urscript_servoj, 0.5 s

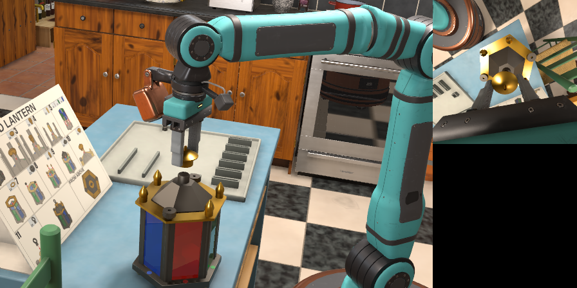R joints -12 -3 95 0 87 50, 618 122 269, 0 0 -100, 61 79 0, 51. Camera 789 1118 731, -21 -89 -39, -98 19 8
servoj([-0.2147, -0.0455, 1.6634, 0.0026, 1.5228, 0.8721])
rq_move(137)

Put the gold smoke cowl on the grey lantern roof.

servoj([-0.2244, -0.0416, 1.6809, 0.0089, 1.5010, 0.8816])
rq_move(160)
